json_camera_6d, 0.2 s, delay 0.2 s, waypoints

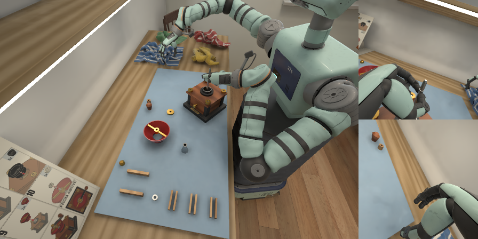R -54 -344 937, 0 65 76, -94 26 -22, 48, tips 13 9 105, 20 70 106, 5 70 105. L 114 -178 694, -32 -34 88, 93 -27 24, 0, tips 15 -29 90, 16 -45 92, 5 -38 54. Camera 594, 0 -66 -76
{"right": {"position": [-0.054, -0.344, 0.937], "rotation": [0.343, 0.711, -0.614, -0.939, 0.260, -0.225], "gripper": 0.048, "thumb": [0.013, 0.009, 0.105], "index": [0.020, 0.070, 0.106], "middle": [0.005, 0.070, 0.105]}, "left": {"position": [0.114, -0.178, 0.694], "rotation": [-0.156, -0.903, -0.401, 0.933, -0.267, 0.239], "gripper": 0.000, "thumb": [0.015, -0.029, 0.090], "index": [0.016, -0.045, 0.092], "middle": [0.005, -0.038, 0.054]}}

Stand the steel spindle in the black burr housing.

{"right": {"position": [-0.055, -0.344, 0.938], "rotation": [0.343, 0.711, -0.614, -0.939, 0.259, -0.225], "gripper": 0.048, "thumb": [0.013, 0.009, 0.105], "index": [0.020, 0.070, 0.106], "middle": [0.006, 0.070, 0.106]}, "left": {"position": [0.115, -0.165, 0.709], "rotation": [-0.155, -0.903, -0.401, 0.933, -0.267, 0.241], "gripper": 0.000, "thumb": [0.015, -0.033, 0.088], "index": [0.017, -0.041, 0.090], "middle": [0.005, -0.038, 0.054]}}
